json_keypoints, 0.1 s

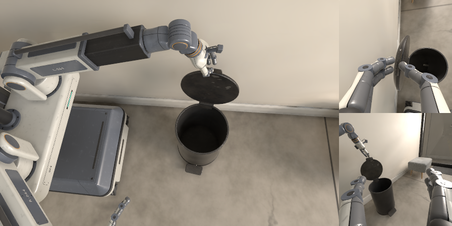R 538 -302 660, 75 66 -7, 66 -75 -4, 126, tips 0 -75 146, 12 74 147, -12 74 147. L 719 247 640, 42 20 -88, 0 -97 -23, 9, tips 0 16 145, 12 -9 146, -12 -11 145. Camera 671 -233 1375, -11 36 -93, 99 10 -8
{"right": {"points": [448.6, -381.5, 668.1, 489.9, -247.4, 662.3, 586.4, -356.9, 656.9], "thumb": [0.0, -74.9, 145.6], "index": [11.5, 73.6, 146.7], "middle": [-11.5, 73.6, 146.7]}, "left": {"points": [668.7, 222.2, 746.3, 719.3, 232.6, 637.1, 719.4, 260.7, 643.6], "thumb": [0.0, 15.9, 144.9], "index": [11.5, -9.0, 145.7], "middle": [-11.5, -11.0, 144.9]}}

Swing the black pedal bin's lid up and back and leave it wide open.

{"right": {"points": [448.5, -381.6, 668.0, 489.9, -247.5, 662.3, 586.4, -357.0, 657.0]}, "left": {"points": [651.5, 216.4, 775.7, 701.9, 209.7, 662.4, 702.1, 272.0, 676.9], "thumb": [0.0, 34.6, 145.5], "index": [11.5, -31.9, 146.3], "middle": [-11.5, -31.8, 146.5]}}
